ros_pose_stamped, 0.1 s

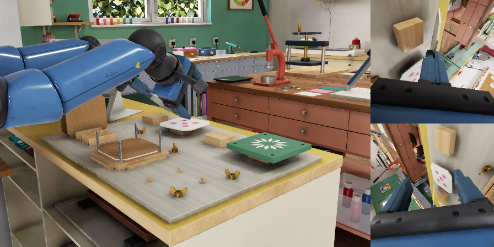R 641 -77 993, 75 33 -57, -58 -9 -81, 80. L 719 229 956, 71 -30 -64, 65 -8 76, 2. Base. Camera 78 -758 1163, 60 76 -25, 78 -63 -2
right_pose: {position: {x: 0.6415, y: -0.0765, z: 0.9930}, orientation: {x: -0.703, y: 0.540, z: -0.224, w: 0.406}}
right_gripper: {position: 0.0795}
left_pose: {position: {x: 0.7192, y: 0.2287, z: 0.9561}, orientation: {x: 0.708, y: 0.565, z: 0.201, w: 0.373}}
left_gripper: {position: 0.0019}
base: {forward: 0.0000, left: 0.0000, turn_left: 0.000}

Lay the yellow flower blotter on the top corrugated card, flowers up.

right_pose: {position: {x: 0.6410, y: -0.0767, z: 0.9933}, orientation: {x: -0.703, y: 0.540, z: -0.224, w: 0.406}}
left_pose: {position: {x: 0.7006, y: 0.2116, z: 0.9747}, orientation: {x: 0.703, y: 0.570, z: 0.208, w: 0.372}}
left_gripper: {position: 0.0000}
base: {forward: 0.0000, left: 0.0001, turn_left: 0.000}
